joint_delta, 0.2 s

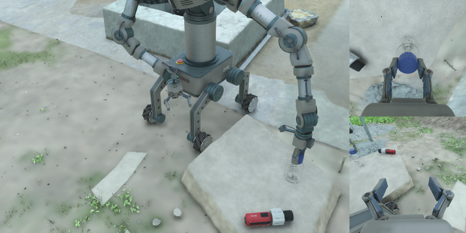R joints 56 16 -114 88 -70 -47 109, 323 137 320, 55 78 -30, 82 -57 1, 96. L joints 13 71 -51 52 129 -27 -145, 178 696 231, 0 0 -100, -100 0 0, 46. Torso joints 40. Base. Camera 1340 1121 1421, -55 -55 -63, -68 73 -5

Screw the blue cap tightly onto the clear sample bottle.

L503496499496496499501523 B500500500
